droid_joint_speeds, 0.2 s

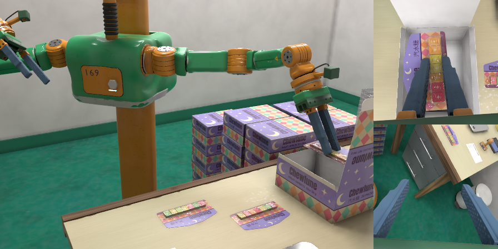R joints 68 59 -20 120 -60 89 -42, 308 -89 244, 18 76 -63, 89 14 43, 80. L joints 80 98 -62 55 -102 70 5, 272 654 130, 38 44 -81, 76 -65 0, 19. Torso joints 625. Camera 1120 576 495, -89 -28 -37, -30 95 0

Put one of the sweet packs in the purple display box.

[0.00, -0.01, -0.01, 0.00, 0.00, 0.00, 0.00, 0.00, -0.25, 0.01, -0.70, -0.04, 0.54, -0.74, 0.10, 0.99, 0.000]
